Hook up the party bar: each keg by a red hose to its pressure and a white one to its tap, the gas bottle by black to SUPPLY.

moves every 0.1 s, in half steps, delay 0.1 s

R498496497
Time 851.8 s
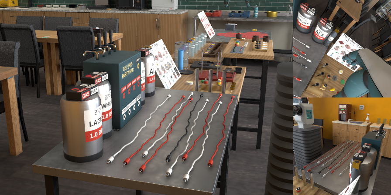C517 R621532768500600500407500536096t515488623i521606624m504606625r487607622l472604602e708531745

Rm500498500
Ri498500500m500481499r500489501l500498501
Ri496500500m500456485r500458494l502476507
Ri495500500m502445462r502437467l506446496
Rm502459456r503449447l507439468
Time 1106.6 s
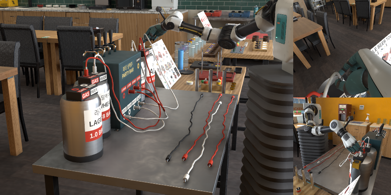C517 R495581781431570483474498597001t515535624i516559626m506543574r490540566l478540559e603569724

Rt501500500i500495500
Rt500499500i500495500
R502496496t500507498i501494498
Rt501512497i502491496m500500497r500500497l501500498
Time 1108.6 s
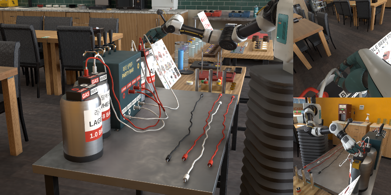C517 R495584780430569483474497596000t520540624i522553626m507545563r490543556l478542551e603571723

hold
hold
R506532498498502494500
hold
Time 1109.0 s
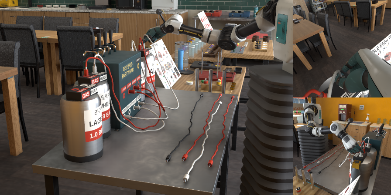C517 R494584780429569483474497596000t519540624i517552625m507545563r490543556l478542551e602571722

hold
hold
hold
R509530499
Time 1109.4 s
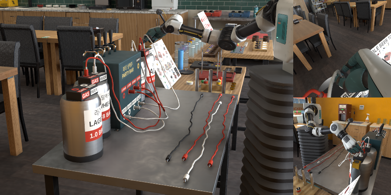C517 R494584780429569484474496597000t519540624i518552625m507545563r490543556l478542551e602571722

hold
R509524499
R508516497
R508508497
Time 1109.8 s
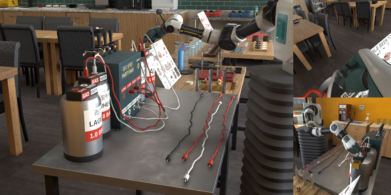C517 R494584780430569484474497597000t519540624i517552625m507545563r490543556l478542551e603571723

R508500494i502484493
R508498494t498512496i501488495m500500502r500499501l500500501
Rt498501499i500500498m500499506r500500504
Rt498491500i499509500m500498509r500496507l501498504
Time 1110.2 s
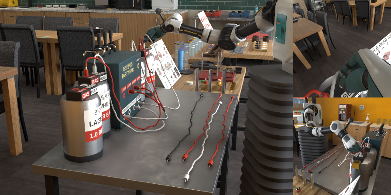C517 R494584780430570483474498597000t517540624i516553625m507544565r490543557l478542552e603571723

Rt498489500i499511500m500499509r500498508l501497507
Rt497488501i498511501
Rt499495500i498508500
Rt500499500i499503500r500500502l500500502
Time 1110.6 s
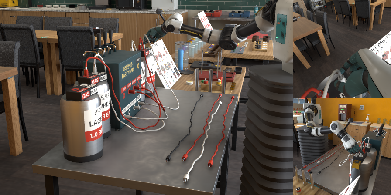C517 R495584780431570483475498597011t515529624i515565625m507543574r490541565l479539558e604571723

Rt500499500
R517488500
R536480507i500499500
R547470509508500497500
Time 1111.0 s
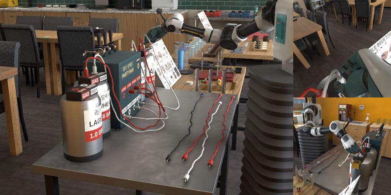C517 R498583781431570483475498597012t515528624i515566625m507543574r490540566l479539560e608569726

R545466503514498493500
R528456474522494490500
R508450440528488488500
R501468412529486485500
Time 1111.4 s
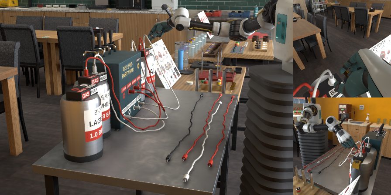C517 R504575776436577492470485594011t515528624i515565625m507543574r490540566l479539560e619561733

R503498397523486484500
R512530393515486483500
R518552394508486483500
R525564397504486485500
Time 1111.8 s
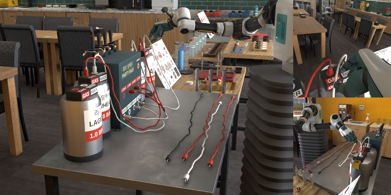C517 R506580755447585497459477588011t515528624i515565625m507543574r490540566l479539560e623563734

R530568401503486486500
R532564408499486488500
R531558417499488491500
R524546436498490494500
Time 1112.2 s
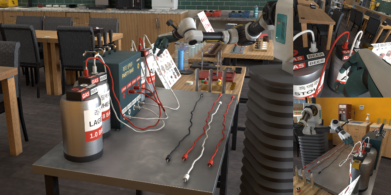C517 R513594735454589493449480583011t515528624i515565625m507543574r490540566l479539560e628571731

R519530456497494495500
R510514476
hold
hold
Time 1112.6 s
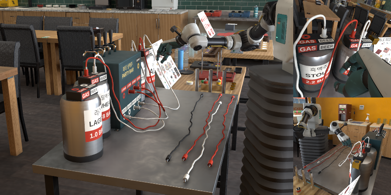C517 R516599729456589491446482582011t515528624i515565625m507543574r490540566l479539560e629575729

R499496498500498500500
hold
hold
hold
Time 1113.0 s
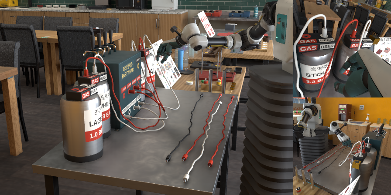C517 R516599729456589490446482582011t515528624i515565625m507543574r490540566l479539560e630574730

hold
R498498497
R495498496
hold
hold
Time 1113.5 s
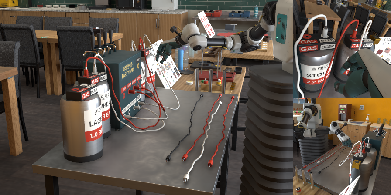C517 R515599729456589490445482582011t515528624i515565625m507543574r490540566l479539560e629576728

hold
B500502502
B500510508
B501522518
B501535529
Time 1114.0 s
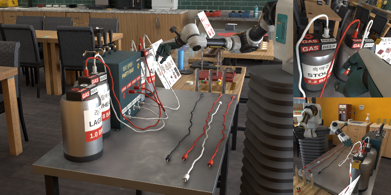C517 R514600725457589489444483581011t515528624i515565625m507543574r490540566l479539560e626576723

B500546539
B499555546
B499560550
B499563553
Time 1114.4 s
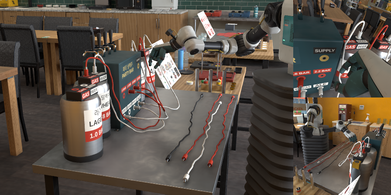C517 R503599686458589485435482574011t515528624i515565625m507543574r490540566l479539560e614576697

B499562553
B500559550
B500554545
B500544537
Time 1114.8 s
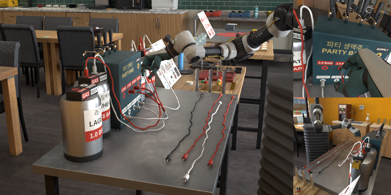C517 R497599636461590478424482563011t515528624i515565625m507543574r490540566l479539560e605576666

B500533528
B500521519
B500509508
hold
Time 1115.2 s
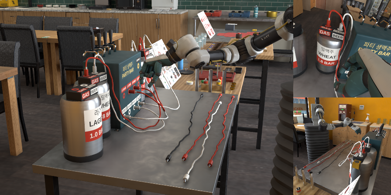C517 R497599612463590476420482557011t515528624i515565625m507543574r490540566l479539560e602576653

hold
hold
hold
hold
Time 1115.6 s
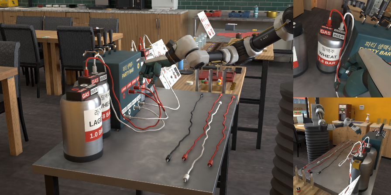C517 R496599614463589475420482557011t515528624i515565625m507543574r490540566l479539560e603576653

hold
hold
hold
R500498500
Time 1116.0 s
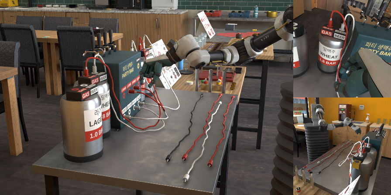C517 R496599613463589475420482557011t515528624i515565625m507543574r490540566l479539560e603576653

hold
R508504490500498500500
R517516479499494498500
R532534462496490498500
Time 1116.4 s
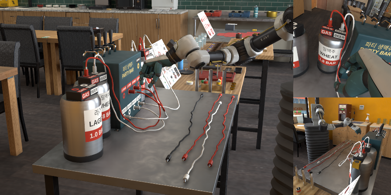C517 R497600612463589475419482556011t515528624i515565625m507543574r490540566l479539560e604577653

R547552444493486497500
R560566435491482497500
R568572433488480496500
R571574433487482495500
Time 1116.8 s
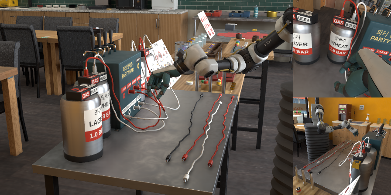C517 R508613600469589466413487547011t515528624i515565625m507543574r490540566l479539560e614588648

R572574435485484496500
R573574436483484497500
R572576439482486495500
R567578445483488497500
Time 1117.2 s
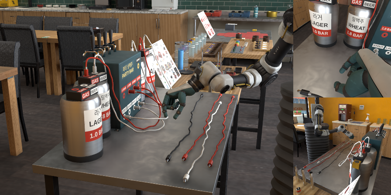C517 R524629586476585453407495537011t515528624i515565625m507543574r490540566l479539560e631602638

R558576454484492498500
R544568465489494498500
R526552478494496499500
R510530491497498499500
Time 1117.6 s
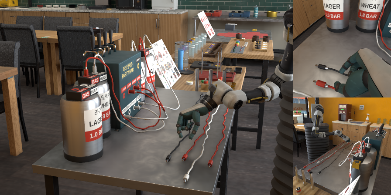C517 R535644577480580444405500533011t515528624i515565625m507543574r490540566l479539560e643608627

R502512496
hold
hold
hold
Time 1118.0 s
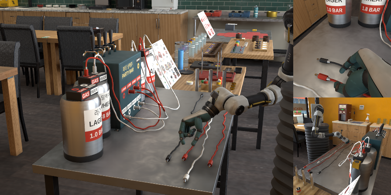C517 R536648577481580443405500532011t515528624i515565625m507543574r490540566l479539560e644608626

R494498480501502502500
R489504462502502503500
R486514451501504504500
R484522451502504506500
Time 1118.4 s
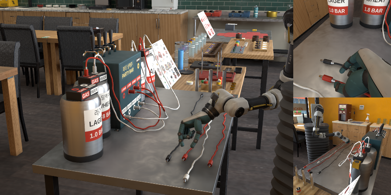C517 R534649570478580444406498534011t515528624i515565625m507543574r490540566l479539560e644613616

R487524463
R493522478
R498518489
R499514496
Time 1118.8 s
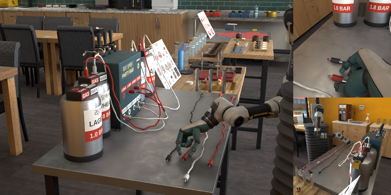C517 R532654565476580444406496534011t515528624i515565625m507543574r490540566l479539560e644615607

R501508497
hold
Rt499504500i500496500
hold
Rt499504500i500495500
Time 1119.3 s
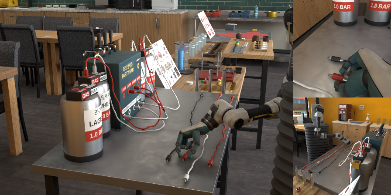C517 R532655565476580444406496534009t516529624i515564625m507543574r490540566l479539560e644615606

Rt499504500i500495500
Rt499504500i501495500
Rt499502500i500499500
Rt499505498i501494498r500500499l500500499
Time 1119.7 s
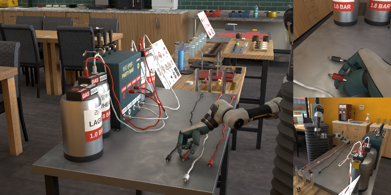C517 R532655565476580444406496534005t516532625i516560626m507543574r490540566l479539560e644615606

Rt500511496i502488495m500500497r500500497l501500498
Rt501516494i503484493l501500497
R499492498i502485495m500500497r500500497
R500482500t500514496i502488496m500500497r500500497l501500497
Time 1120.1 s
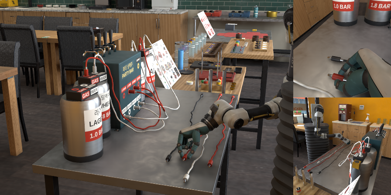C517 R532655565476580444406496535003t516533624i516558625m507543571r490540564l479539557e644615606

R501470497t500508498i501493498m500500497r500500497
R501466497t500506498i501494498m500500497r500500497l500501498
R501474497m500500497r500500497l500501498
Rm500500497
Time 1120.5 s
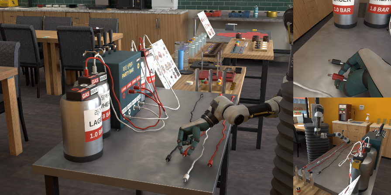C517 R532650565476580444406496535004t516533624i516559625m507544568r490540560l479539554e644615607

Rm500500497r500501498l500501498
hold
hold
Rm500501499r499501499l500501499
R500504500
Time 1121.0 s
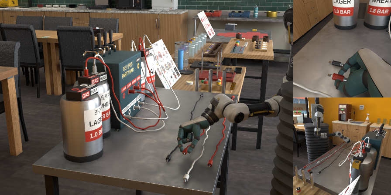C517 R532649565476580444406496535004t516532624i516559625m507544565r490541558l479541552e644615607

R500518500
R501524497
R501522497
R502514499t500504499i500497499
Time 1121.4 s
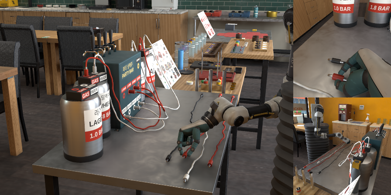C517 R532654565476580444406496534004t516532624i516559625m507545564r490542557l478541551e644615606

Rt500499500i500499500
Rt500498500i500502500
Rt500496500i500504500
hold
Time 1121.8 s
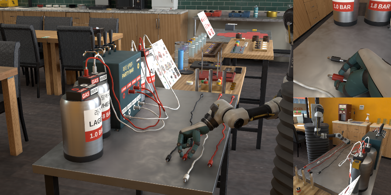C517 R532655565476580444406496534008t515530624i516561625m507545564r490542557l478541551e644615606

Rt500499500i499504500m500500502r500500502l500499501
Rm500501504r500499504
Ri500502500m499499507l500498505
R499496498494500499500t500499500i500501500m499500504l500500504
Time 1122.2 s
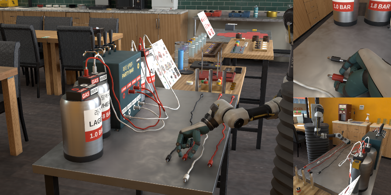C517 R532655565476580444406496534011t515529624i515565625m507545568r490541561l478540553e644615606

R500494500484500498500r500500502l501499503
R499492503483500500500m500500502r500500502l501500502
Rm500500502r500500502
Rm500500502r500500502l500500502
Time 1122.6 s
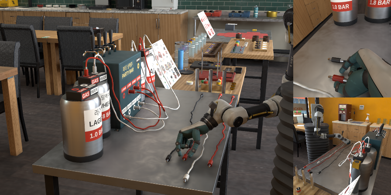C517 R532654565477574437406500535012t515528624i515566625m506544571r490541563l479540557e643614610

Rm500500502r500500502
Rr500500502l500500502
R501498497m500500502
hold
R502500499m500500501
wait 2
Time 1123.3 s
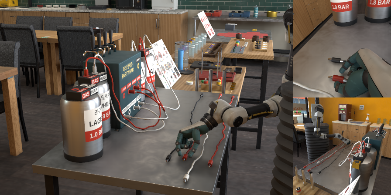C517 R532654565477574437406500535012t515528624i515566625m506544574r490541565l478539560e643614610

hold
R501504497500496500500
R501508497500492500500t499503500i500495500
R500506500500492500500
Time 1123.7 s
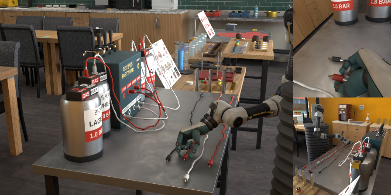C517 R532655565479574437405500532011t515528624i515565625m506544574r490541565l478539560e643614611

Rt500503501i501495500
R502500499t500503500i501494500
Rt499504500
Rt499502500i500499500
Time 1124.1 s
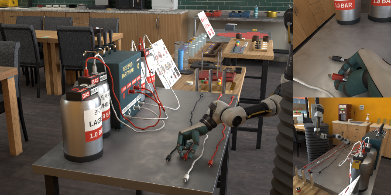C517 R532655565480574436405500530005t516531624i516559626m506544574r490541565l478539560e642614612

Rt500506498i501494497l501500499
Rt500512496i501488495m500500497r500500497l501500498
Rt501517494i503483493l501500497
R499492498t500515495i502486495m500500497r500500497
